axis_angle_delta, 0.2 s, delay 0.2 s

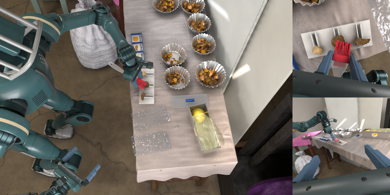R 340 -237 150, 46 89 -7, 89 -46 7, 110. L 468 194 49, 22 -6 -97, -27 -96 0, 40. Base. Camera 620 -572 1471, -6 43 -90, 99 17 1

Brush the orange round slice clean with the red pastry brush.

left position: 1.0 2.6 -0.1; rotation: -0.34 0.72 0.60 0.2; gripper: 3.0
base: 0.0 0.0 0.0
